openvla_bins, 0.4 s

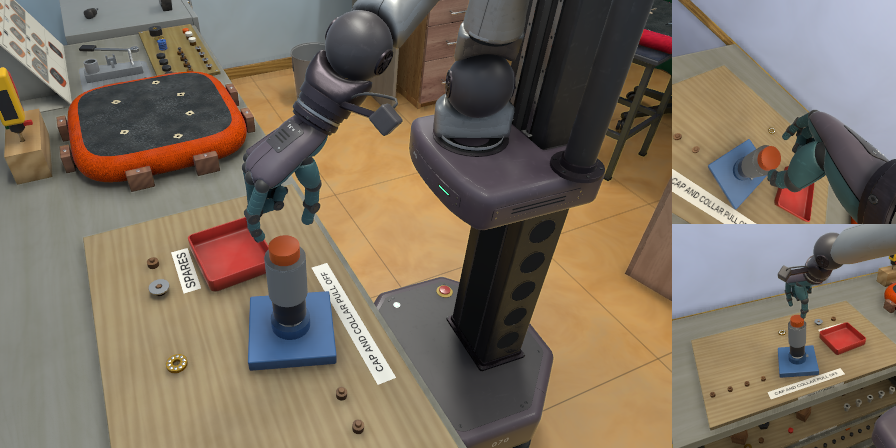R -67 0 708, -2 77 64, -86 31 -40, 35, tips 15 13 125, 16 81 125, 6 44 74, -10 40 66, -22 39 60. Camera 1478, 0 -76 -65

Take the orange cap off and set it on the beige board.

128 137 137 128 128 128 91 128 128 128 128 128 128 128 128 128 128 128 128 128 128 128
